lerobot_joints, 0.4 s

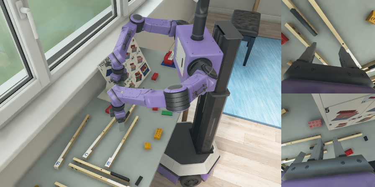R joints 102 8 79 83 -47 -99 -41, 477 54 880, 0 0 -100, -57 -82 0, 32. L joints 120 51 45 107 -56 -77 80, 486 261 811, 0 0 -100, -22 97 0, 70. Torso joints 659. Base. Camera 439 1105 1763, -6 -75 -66, -100 9 -1
{"right_j1.pos": 102.0, "right_j2.pos": 7.7, "right_j3.pos": 78.6, "right_j4.pos": 83.4, "right_j5.pos": -46.8, "right_j6.pos": -98.6, "right_j7.pos": -41.2, "right_grip.pos": 34, "left_j1.pos": 119.9, "left_j2.pos": 51.3, "left_j3.pos": 44.5, "left_j4.pos": 107.1, "left_j5.pos": -55.7, "left_j6.pos": -76.9, "left_j7.pos": 80.1, "left_grip.pos": 75, "t1.pos": 659.4, "forward.pos": 0.0, "left.pos": 0.0, "turn_left.pos": 0.0}

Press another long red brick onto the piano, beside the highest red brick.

{"right_j1.pos": 93.3, "right_j2.pos": 2.4, "right_j3.pos": 84.7, "right_j4.pos": 69.6, "right_j5.pos": -52.5, "right_j6.pos": -104.1, "right_j7.pos": -80.5, "right_grip.pos": 34, "left_j1.pos": 119.8, "left_j2.pos": 51.3, "left_j3.pos": 44.5, "left_j4.pos": 107.0, "left_j5.pos": -55.8, "left_j6.pos": -76.7, "left_j7.pos": 80.1, "left_grip.pos": 75, "t1.pos": 660.3, "forward.pos": -0.1, "left.pos": 0.0, "turn_left.pos": 0.0}
